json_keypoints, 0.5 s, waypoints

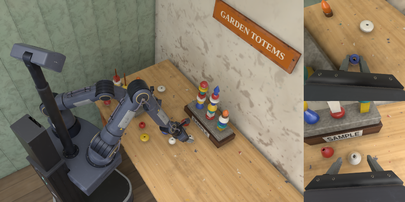R 476 -440 60, 57 -28 -78, -44 -90 0, 78. L 570 -109 19, 53 34 -78, 54 -84 -1, 28. Base. Camera -353 -837 1428, 50 40 -76, 62 -78 0
{"right": {"points": [408.2, -406.6, 153.0, 497.8, -395.6, 59.9, 454.4, -483.9, 59.7]}, "left": {"points": [507.2, -149.9, 112.4, 583.5, -129.3, 18.9, 557.4, -88.5, 19.2]}, "base": [0.0, 0.0, 0.000]}

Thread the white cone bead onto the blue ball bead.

{"left": {"points": [501.0, -144.4, 162.6, 570.4, -113.1, 69.3, 559.5, -95.7, 69.2]}}
